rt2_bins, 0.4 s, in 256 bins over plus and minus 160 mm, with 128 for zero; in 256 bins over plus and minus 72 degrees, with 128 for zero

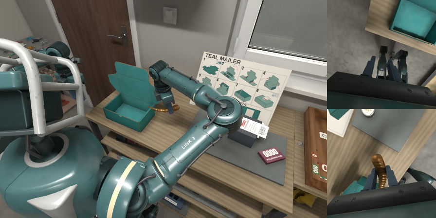R 458 -163 151, 12 -16 -98, -81 -59 0, 26. L 316 215 213, -1 -1 -100, 0 -100 1, 34. Base. Camera -87 -375 701, 66 30 -69, 39 -92 -2

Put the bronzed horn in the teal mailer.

0 123 215 117 127 128 156 199 128 128 128 128 128 128 177 128 128 128
